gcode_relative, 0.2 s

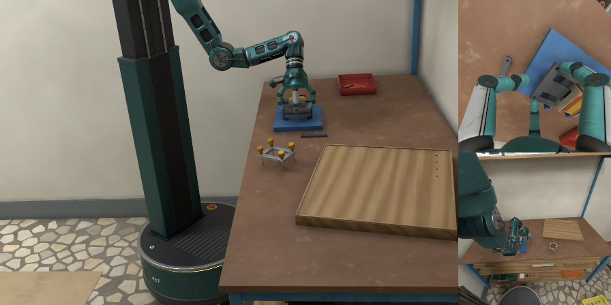R 455 171 85, -2 3 -100, -55 84 4, 71, tips 0 -19 145, 49 28 153, -49 28 152. Base. Camera 1497 -1322 774, -62 66 -42, 76 65 -10

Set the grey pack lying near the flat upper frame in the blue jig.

G91 G1 X-2.4 Y4.0 Z0.0 A0.0 B0.0 C0.0 S56.2
